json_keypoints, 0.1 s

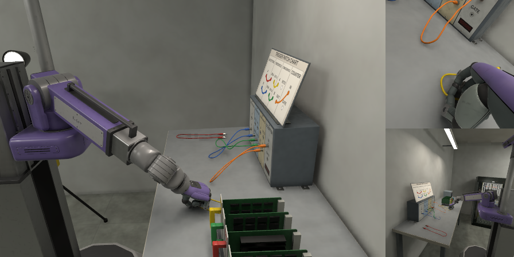R 549 -219 -6, -4 13 -99, 95 32 0, 0, tips 19 43 102, 21 55 103, 6 33 79, -8 29 71, -16 30 62. Base. Camera 563 -989 589, -2 93 -37, 100 0 -5
{"arm": {"points": [554.4, -234.8, 112.6, 539.7, -222.3, -6.3, 558.6, -215.9, -6.3], "thumb": [18.9, 43.0, 102.3], "index": [20.8, 55.1, 102.9], "middle": [6.4, 33.3, 78.6], "ring": [-8.1, 29.3, 71.2], "little": [-16.5, 29.8, 62.1]}, "base": [0.0, 0.0, 0.000]}

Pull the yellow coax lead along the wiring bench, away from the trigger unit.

{"arm": {"points": [509.1, -247.9, 111.1, 493.7, -236.2, -7.8, 512.3, -228.8, -7.8], "thumb": [18.6, 51.9, 96.5], "index": [21.3, 45.0, 96.1], "middle": [7.4, 32.3, 74.6], "ring": [-8.1, 28.3, 67.2], "little": [-15.5, 29.8, 59.1]}, "base": [-0.1, 0.1, 0.000]}
